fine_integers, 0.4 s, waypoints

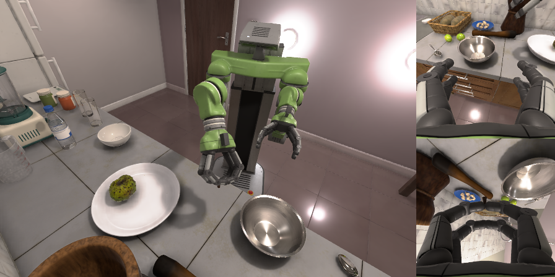R 777 -29 207, 62 33 -72, -61 78 -17, 0, tips 19 -8 130, 18 7 130, -18 5 129, -18 -5 129. L 532 123 170, 90 -14 -42, -16 -99 0, 115, tips 18 65 147, 18 -65 147, -18 -65 147, -18 65 147. Camera 1094 2 612, -76 -19 -62, -26 97 3
77739,-2867,20679,-8460,22171,1180,0,1891,-839,12985,1842,702,13013,-1842,528,12887,-1842,-512,12921,53197,12291,17037,25670,-1992,16412,11466,1825,6521,14665,1842,-6545,14675,-1842,-6493,14682,-1842,6527,14665

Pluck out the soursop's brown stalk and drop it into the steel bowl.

77729,5415,17584,-8975,22511,756,58,1857,270,12161,1942,-1299,11415,-1842,-1168,11690,-1842,1280,11626,50244,19868,17269,26109,-1445,16313,11456,1823,6520,14690,1842,-6520,14680,-1842,-6523,14675,-1842,6582,14656
